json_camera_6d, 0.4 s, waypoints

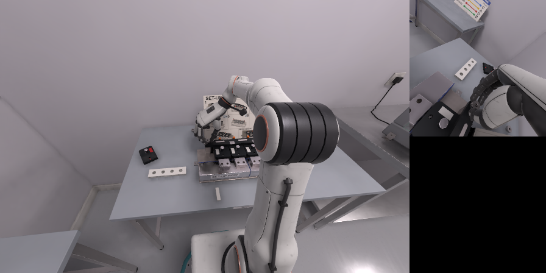R 18 15 733, 1 75 66, -98 14 -14, 15, tips 21 48 176, 34 84 178, 9 86 178, -14 57 87, -30 56 79. Base. Head -6 42. Camera 1457, 0 -74 -67
{"arm": {"position": [0.018, 0.015, 0.733], "rotation": [0.197, 0.647, -0.736, -0.980, 0.138, -0.141], "gripper": 0.015, "thumb": [0.021, 0.048, 0.176], "index": [0.034, 0.084, 0.178], "middle": [0.009, 0.086, 0.178], "ring": [-0.014, 0.057, 0.087], "little": [-0.030, 0.056, 0.079]}, "base": [0.000, 0.000, 0.000], "head": [-0.104, 0.733]}

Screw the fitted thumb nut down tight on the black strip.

{"arm": {"position": [0.016, 0.015, 0.732], "rotation": [-0.490, 0.586, -0.645, -0.872, -0.324, 0.367], "gripper": 0.000, "thumb": [0.025, 0.078, 0.165], "index": [0.031, 0.071, 0.173], "middle": [0.008, 0.071, 0.171], "ring": [-0.015, 0.059, 0.081], "little": [-0.030, 0.058, 0.075]}, "base": [0.000, 0.000, 0.000], "head": [-0.104, 0.733]}
